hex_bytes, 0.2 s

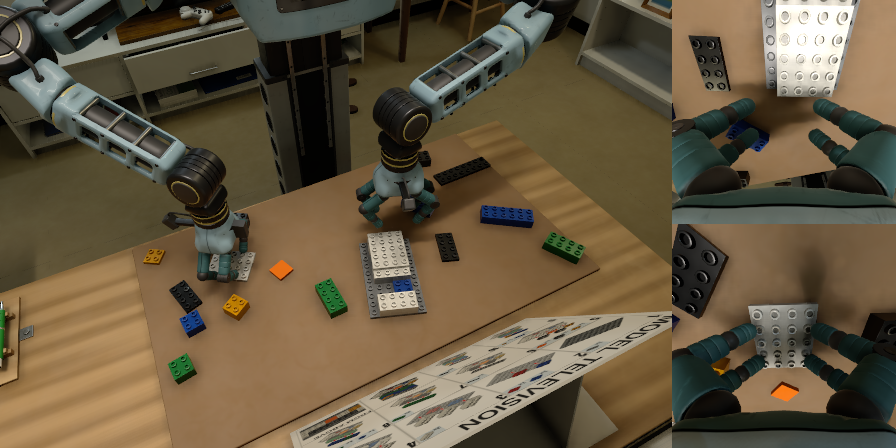R -229 666 489, 0 100 0, 15 0 99, 49, tips 19 -33 117, 19 32 116, -19 29 114, -19 -28 114. L 81 620 553, 1 100 -1, -100 1 -9, 53, tips 19 35 118, 19 -35 117, -19 -36 118, -19 35 118. Base. Camera 682, -4 75 66, 100 5 0

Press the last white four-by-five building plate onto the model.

7FF8018077FD8007EC8F080080080080080080080082181D8007D682280080080080080080084E800800800800800800800800800800800800800800800
